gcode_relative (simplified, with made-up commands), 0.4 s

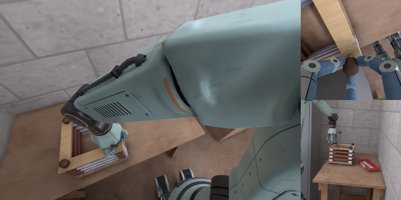R 226 296 210, 1 1 -100, -72 -70 -1, 23, tips 0 -20 146, 17 10 146, -18 10 145. Base. Head -13 53. Camera 47 194 681, 59 -13 -80, -22 -98 0

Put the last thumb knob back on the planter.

G91 G1 X0.8 Y0.7 Z-3.8 A0.0 B0.0 C0.0 S9.1
